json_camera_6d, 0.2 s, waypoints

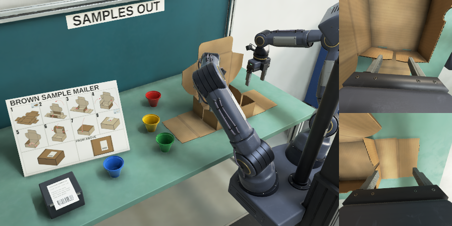R 431 -163 1585, -2 81 59, 84 -31 45, 94. L 170 -40 1467, -2 81 59, 54 50 -68, 70. Base. Camera 923, 2 -81 -59
{"right": {"position": [0.431, -0.163, 1.585], "rotation": [-0.543, -0.508, 0.669, 0.839, -0.306, 0.449], "gripper": 0.094}, "left": {"position": [0.170, -0.040, 1.467], "rotation": [0.841, -0.306, 0.445, 0.540, 0.503, -0.675], "gripper": 0.070}, "base": [0.000, 0.000, 0.000]}

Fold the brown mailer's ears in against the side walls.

{"right": {"position": [0.483, -0.166, 1.622], "rotation": [-0.543, -0.498, 0.676, 0.840, -0.306, 0.449], "gripper": 0.061}, "left": {"position": [0.170, -0.032, 1.470], "rotation": [0.839, -0.310, 0.446, 0.543, 0.499, -0.675], "gripper": 0.072}, "base": [0.000, 0.000, 0.000]}
